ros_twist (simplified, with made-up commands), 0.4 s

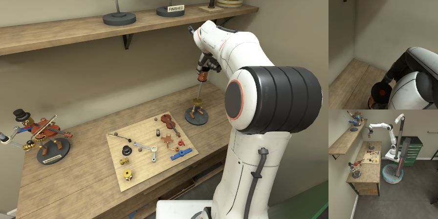R 768 -70 370, 31 17 -94, 48 -88 0, 25, tips 21 33 176, 21 95 178, 9 64 89, -15 61 80, -31 59 72. Base. Head 0 45. Camera 24 156 803, 71 0 -71, 0 -100 0

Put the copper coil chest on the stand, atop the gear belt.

twist: {linear: {x: 0.000, y: 0.000, z: -0.020}, angular: {x: 0.02, y: -0.02, z: 0.00}}
gripper: {position: 0.010}
thumb: {thumb_x: 0.000, thumb_y: 0.000, thumb_z: 0.000}
index: {index_x: 0.000, index_y: 0.000, index_z: 0.000}
middle: {middle_x: 0.000, middle_y: 0.000, middle_z: 0.000}
ring: {ring_x: 0.000, ring_y: 0.000, ring_z: 0.000}
little: {little_x: 0.000, little_y: 0.000, little_z: 0.000}
cmd_vel: {linear: {x: 0.000, y: 0.000}, angular: {z: 0.000}}
head: {pan: 0.00, tilt: 0.00}
